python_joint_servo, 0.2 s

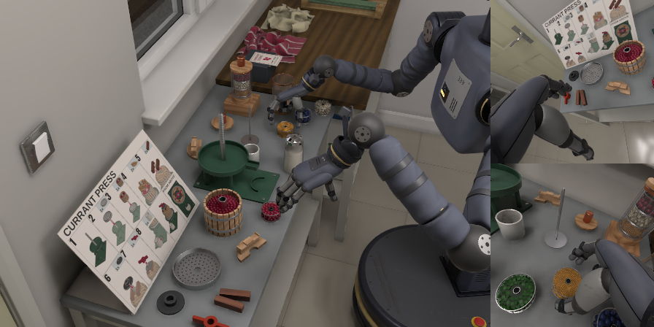R joints 2 31 1 116 30 -73 40, 510 -294 45, 13 36 -93, 94 -34 0, 71, tips 15 4 124, 24 90 125, 6 90 125, -10 40 66, -21 39 59. L joints 58 53 -33 112 55 -97 37, 550 292 269, 0 0 -100, -100 0 0, 96, tips 15 12 123, 21 -106 124, 4 -106 125, -12 -107 122, -28 -104 102. Torso joints 609. Camera 747 1150 1129, -5 -75 -65, -100 8 -2
right.servo_j([0.033, 0.545, 0.026, 2.031, 0.527, -1.271, 0.702])
right.gripper.move(0.071)
right.move_thumb(0.015, 0.004, 0.124)
right.move_index(0.024, 0.090, 0.125)
right.move_middle(0.006, 0.090, 0.125)
right.move_ring(-0.010, 0.040, 0.066)
right.move_little(-0.021, 0.039, 0.059)
left.servo_j([1.010, 0.918, -0.568, 1.953, 0.968, -1.692, 0.649])
left.gripper.move(0.096)
left.move_thumb(0.015, 0.012, 0.123)
left.move_index(0.021, -0.106, 0.124)
left.move_middle(0.004, -0.106, 0.125)
left.move_ring(-0.012, -0.107, 0.122)
left.move_little(-0.028, -0.104, 0.102)
torso.move(0.609)

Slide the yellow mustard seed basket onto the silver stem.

right.servo_j([0.015, 0.533, 0.018, 2.003, 0.513, -1.229, 0.689])
right.gripper.move(0.048)
right.move_thumb(0.015, 0.016, 0.124)
right.move_index(0.024, 0.078, 0.125)
right.move_middle(0.006, 0.078, 0.125)
